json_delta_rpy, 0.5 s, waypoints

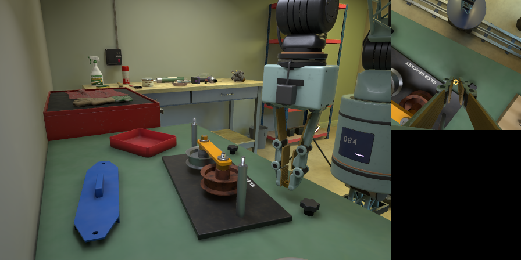R 699 198 56, 0 0 -100, -31 95 0, 15. Camera 1119 573 314, -43 -86 -28, -89 45 0

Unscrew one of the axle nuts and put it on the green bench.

{"arm": {"position": {"x": -0.8, "y": 0.7, "z": -29.4}, "rotation": {"roll": 0.5, "pitch": 0.1, "yaw": -13.9}, "grip": 0.00}}
